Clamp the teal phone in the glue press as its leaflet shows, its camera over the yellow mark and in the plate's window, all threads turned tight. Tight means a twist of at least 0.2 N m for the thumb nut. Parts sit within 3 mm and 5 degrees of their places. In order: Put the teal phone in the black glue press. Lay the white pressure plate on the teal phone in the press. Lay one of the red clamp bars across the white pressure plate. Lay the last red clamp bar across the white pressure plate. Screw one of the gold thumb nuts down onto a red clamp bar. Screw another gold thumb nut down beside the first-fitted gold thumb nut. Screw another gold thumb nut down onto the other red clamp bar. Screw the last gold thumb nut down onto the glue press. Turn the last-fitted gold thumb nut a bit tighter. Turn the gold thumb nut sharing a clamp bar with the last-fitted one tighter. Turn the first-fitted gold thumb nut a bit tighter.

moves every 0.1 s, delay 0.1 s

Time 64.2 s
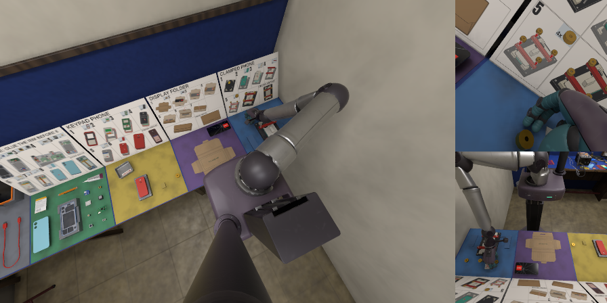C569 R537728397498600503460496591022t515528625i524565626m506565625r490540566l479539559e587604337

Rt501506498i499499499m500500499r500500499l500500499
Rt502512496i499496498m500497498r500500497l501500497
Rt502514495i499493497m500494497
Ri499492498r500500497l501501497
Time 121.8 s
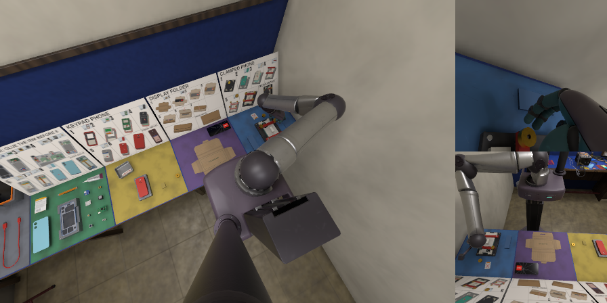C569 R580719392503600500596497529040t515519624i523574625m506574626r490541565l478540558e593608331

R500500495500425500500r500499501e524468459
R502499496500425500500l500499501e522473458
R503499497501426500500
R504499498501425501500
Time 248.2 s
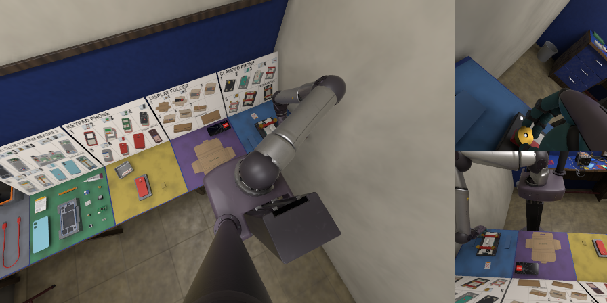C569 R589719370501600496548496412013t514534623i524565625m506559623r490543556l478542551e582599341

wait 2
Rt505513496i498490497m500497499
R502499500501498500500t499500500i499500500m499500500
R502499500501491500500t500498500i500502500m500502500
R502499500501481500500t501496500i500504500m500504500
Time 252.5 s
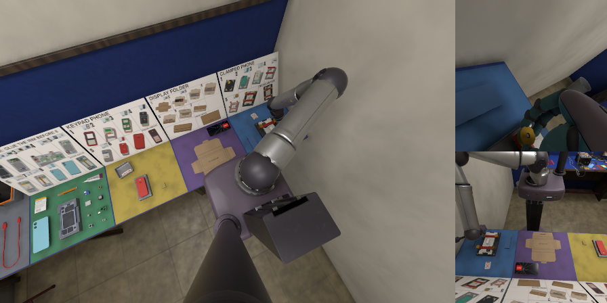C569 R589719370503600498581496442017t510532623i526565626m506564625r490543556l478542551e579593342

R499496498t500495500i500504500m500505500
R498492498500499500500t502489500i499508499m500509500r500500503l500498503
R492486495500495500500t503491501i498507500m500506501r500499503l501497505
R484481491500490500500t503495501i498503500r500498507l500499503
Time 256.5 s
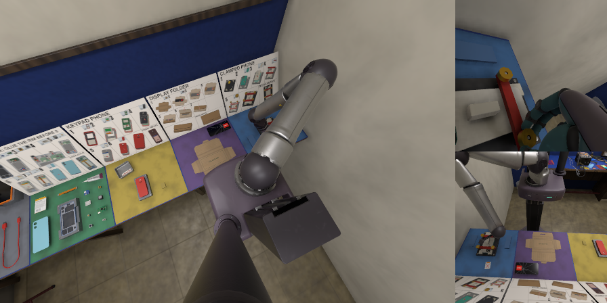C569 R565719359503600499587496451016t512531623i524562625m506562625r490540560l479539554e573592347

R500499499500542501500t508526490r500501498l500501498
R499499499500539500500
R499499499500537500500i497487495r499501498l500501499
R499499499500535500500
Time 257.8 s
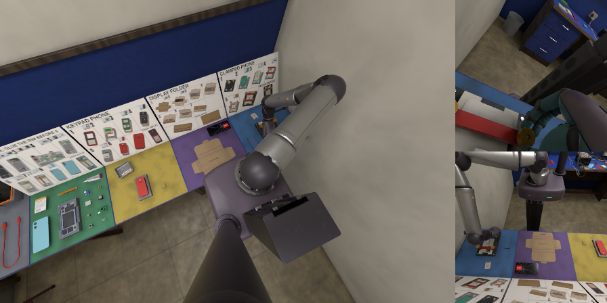C569 R565719359500600496520496402015t512532623i524563625m506562625r490543556l478542551e582598341

R500499499501511499500
R500499500501519500500e511508491
R501499500500524500500t512526489i497485494m499487494
R502499500500524500500i497484494m499489495
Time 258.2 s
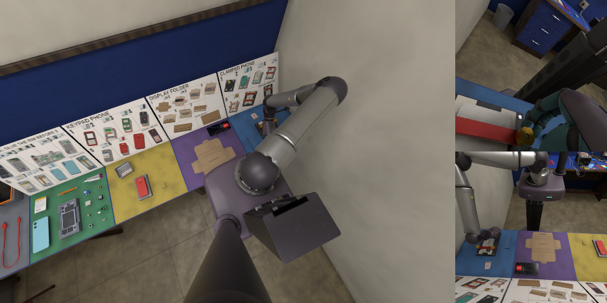C569 R565719359500600497503497400014t512532623i524564625m506560624r490543556l478542551e585600339

R502499499500520500500
R501499499500513500500i496483494m500491496
hold
hold
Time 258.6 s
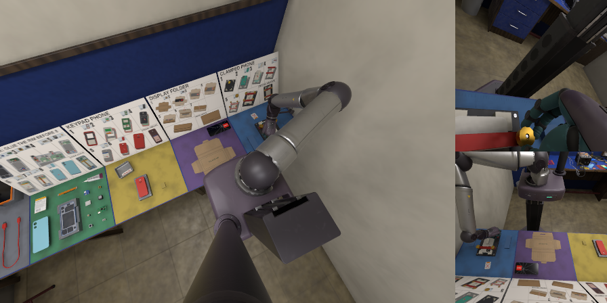C569 R565719359499600496486496401014t511533623i524564625m505559624r490543556l478542551e587601337

Rt514526489
hold
hold
R501499499501506500500
R501499499501511500500
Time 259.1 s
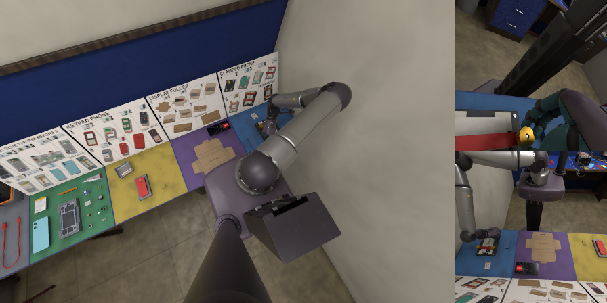C569 R565719359499600496485496401014t511533623i524564625m505559624r490543556l478542551e587601336

R502499499500519500500t515526489i496482493
R502499499500524500500
R502499499500524500500
R501499499500520500500
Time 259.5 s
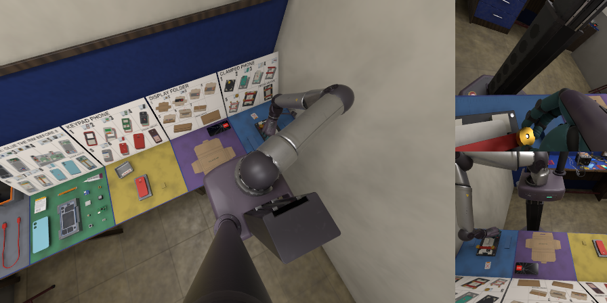C569 R565719359498600497466496406013t512533623i523564625m505558623r490543556l478542551e591603333

R504499498500513499500t514526489m500496499
hold
Ri499481493m501500501
hold
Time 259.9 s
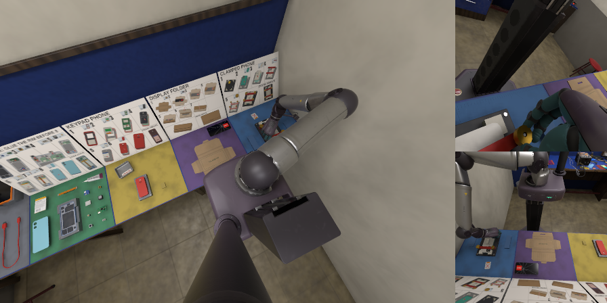C569 R564719360498600497453497412010t513534623i522565625m505554622r490543556l478542551e592603331

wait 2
R505499496t508513496i498490497
Rt499500500i499500500
Rt500498500i500502500m500502500
Rt501496500i500504500m500505500
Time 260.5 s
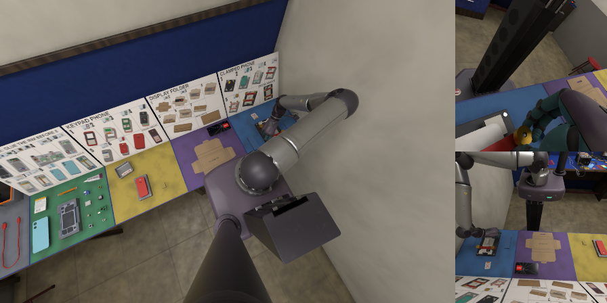C569 R564719359498600497452497412013t511532623i523566626m506554623r490543556l478542551e592603331

R504496497500499500500t502490500i500510500m500516501r500499502l500499501
R503491498500496500500t503489501i501509500m501519502r500497503l501497503
R500485503500489500500t502493501i501502500m501518502r500498506l501498505
R495481509500479500500m500505502r500499504
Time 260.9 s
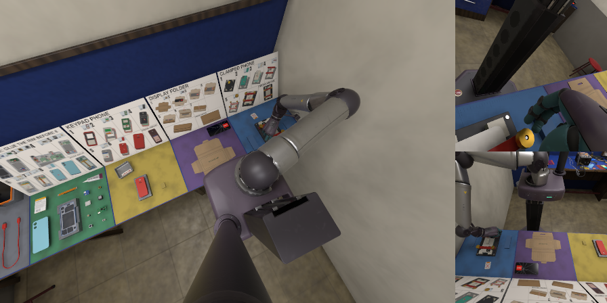C569 R565716360498600497458497409039t514521624i524574626m507575625r490540561l479539555e591601331

R490481516500465500500m500499501l500500502
R487482522500453499500r500500502l500500504
R485487526500443499500m500498500l500501503
R484493528500438499500r500500502l500500502
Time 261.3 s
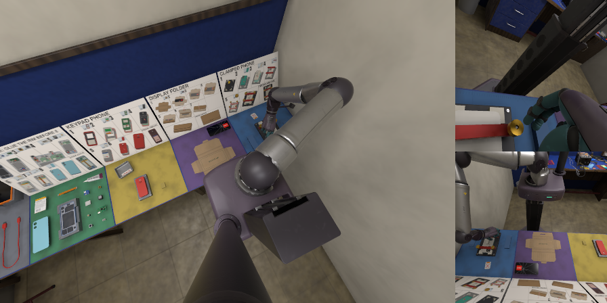C569 R562711366500600497503497400037t514521624i524572626m506573625r490540563l478539558e582596341

R485498528500437499500r500500502l500500501
R485502527500439499500r500500502
R487505524500446499500r500500502
R489507520500455500500
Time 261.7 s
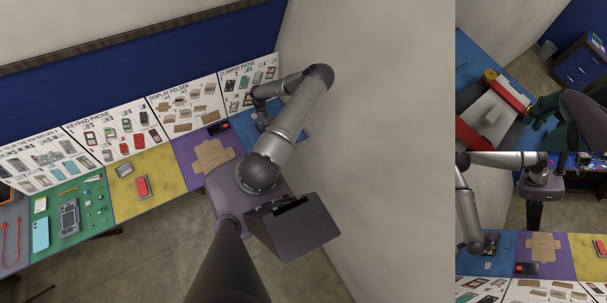C569 R557711376502600497567496426036t514521624i524572626m506572625r490540565l478539559e569594350

R492510515501467500500
R495513509501478500500
R497515505501488500500
R498514501500494500500
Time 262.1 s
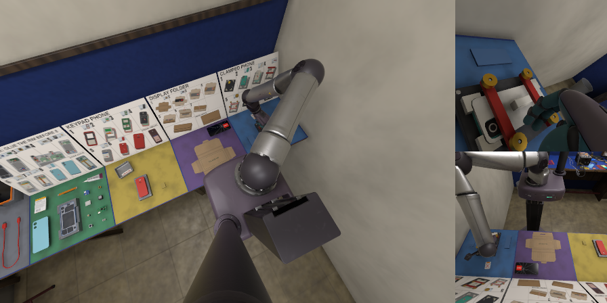C569 R555715380503600499587497451036t514521624i524572626m506572625r490540566l478539559e565595353

R500511500
R500508499
hold
hold
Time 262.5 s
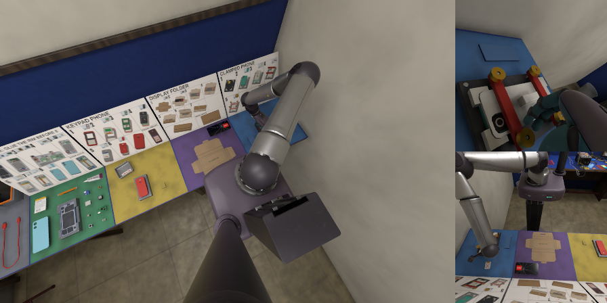C569 R555719380503600498588497453036t514521624i524572626m506572625r490540566l478539559e564597354

hold
Rt501506500i500493500m500494500
R500499500501500499500t501512500i500487500m500488500
Rt500512500i500488500m500488500
Rt500506500i500496500m500494500
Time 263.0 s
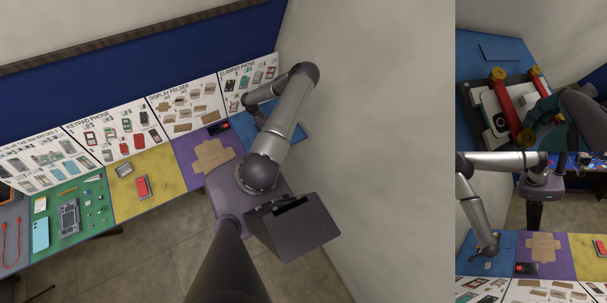C569 R555718381504600499588496453019t515529625i524564626m506563626r490540566l478539559e563597354

R499499500500500500500t500504498i499495498m500497498
R499500500500501500500t502515494i498490496m500492495r500501498l501500498
R499500500500510500500t503525490i497485494m499487493r500500497
R499499500500521500500t503527489i497484494m499486493r500500497l501501497e507511498
R500499499500536500500t504526490m499486494r500500497
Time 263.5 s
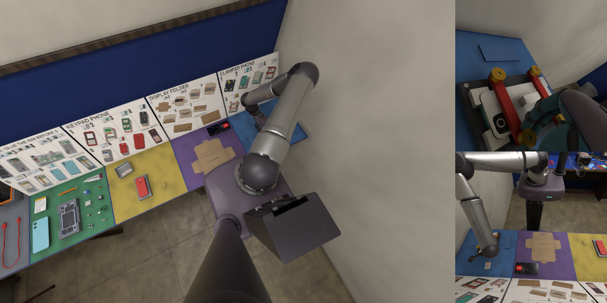C569 R555719381504600499585496448016t514531623i524562625m506563625r490540564l479539558e564599354

R500499499500545501500r500500497l500500498
R499499499500549501500t507526490r500500497l500500498
R499499499500547501500r500500497l500500498
R498499499500543500500
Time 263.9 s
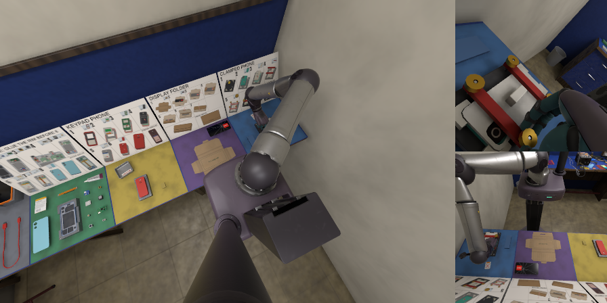C569 R555719381502600497550496413016t511532623i524562625m505563625r490540560l479540555e568605352

R499499499501539500500t509526490r500501497l500501498
R498499499501536500500
R499499500501534501500
R499499500500534501500t511526489m500485493r499501499l500501498
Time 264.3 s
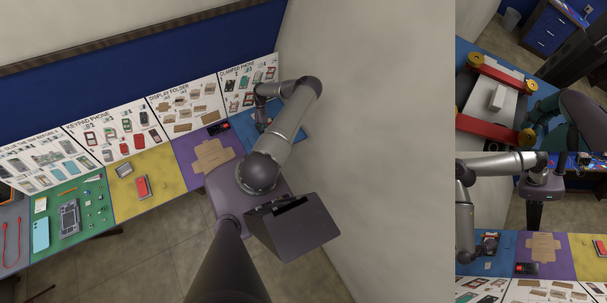C569 R555719381501600497502497400015t510532623i525562625m505562625r490541557l478541552e573609349

R500499500500533501500
R501498500500528500500t512525490i496482493m500489495r500501499
R501498499501522500500
R500498499501513500500t514525490r500501499
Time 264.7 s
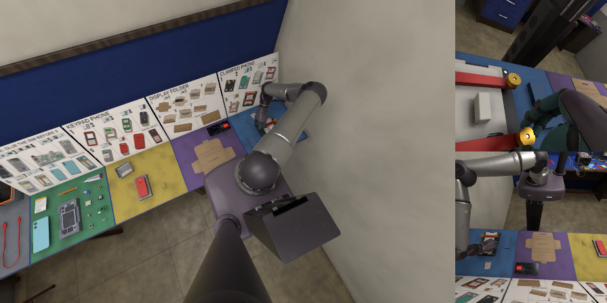C569 R555719381499600496472496404014t510533623i526563626m506560624r490542556l478542551e578612346

hold
hold
Rt516526490i495481493
hold
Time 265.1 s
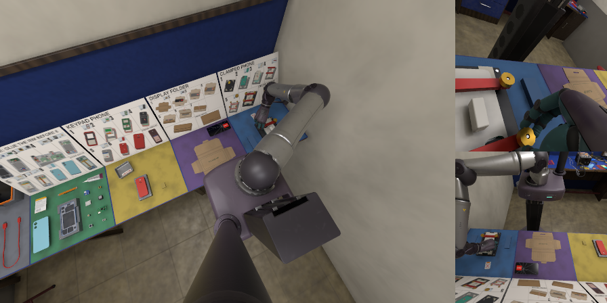C569 R555719381499600497464497407014t510532623i526563626m506561625r490543556l478542551e579612345

hold
R499499499500506500500t508525489i495482493
R499499499500512500500
R499499499500519500500
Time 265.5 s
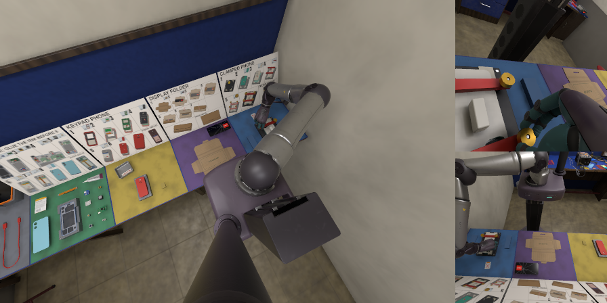C569 R555719381499600497462497408015t518532624i525562626m505561625r490543556l478542551e580612344

R499499499501524500500
R499499499501524500500
R499499500500521501500
R498499500500513501500
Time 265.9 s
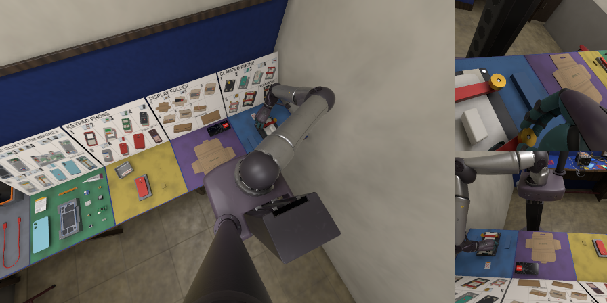C569 R555719381499600498441497420015t517532624i525562626m505562625r490543556l478542551e584612340

R498499500
hold
hold
R498499500500505500500
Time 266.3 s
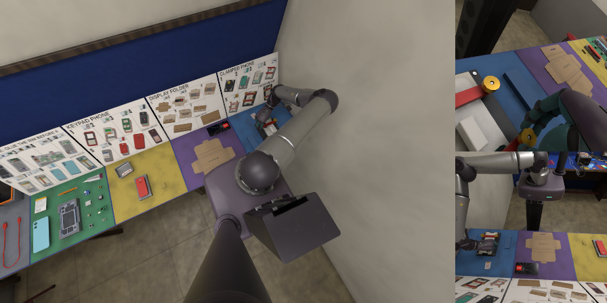C569 R555719381498600497435497424016t516532623i525562626m505562625r490543556l478542551e585612340

R498499500500510500500t508526489
R498499500501516500500e514505485
R498499500501520500500e518508480
R498499500501520500500
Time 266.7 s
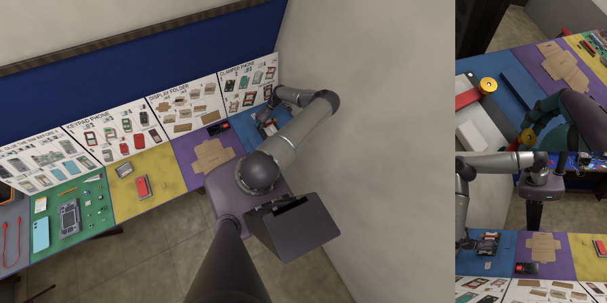C569 R555718381498600498427497432016t515531623i524563626m506562625r490543556l478542551e588613336

R500499499500516500500
R500499499500511500500
hold
hold
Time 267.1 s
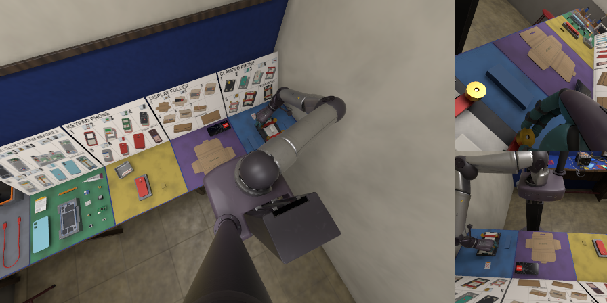C569 R555719381498600498416497445016t514531623i524563626m506561625r490543556l478542551e591614332

hold
Rt508521493i498486495m500491496
R500499499501500500500t503507499i499495499m500497499
Rt500499500i500501500m500501500
Rt500497500i499503500m500503500
R500497499500500500500t501495500i499505500m500505500
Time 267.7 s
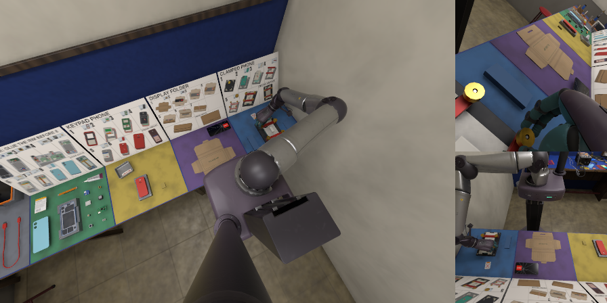C569 R555719381498600499416497446019t513529624i524564626m506563625r490543556l478542551e591614332

R499492498t502491500i499509499m500510500r500499504l500498504
R498484495t501493500r500499503l500499503
R498475492r500498506l501498505
R497464487t500495500i500505500m500505500r500499504l501499503
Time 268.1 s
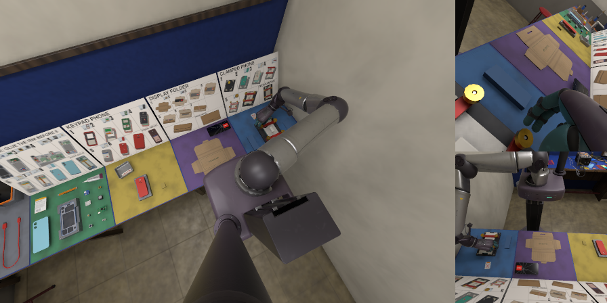C569 R555716380498600499416497446037t514521624i523573625m506573625r490542559l478540554e592610331

R496455483
R494449479i501502500r500500502l500500502
R494447477r500500502e513465472
R495451478r500500502l500500502e514474469
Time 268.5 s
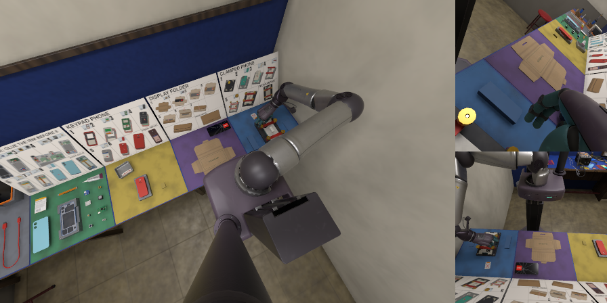C569 R554701375498600499416497446045t514517624i524577625m506577625r490541563l478539557e596597324

R496459481r500500502l500500502
R497471486
R497481491r500500501
R498490495
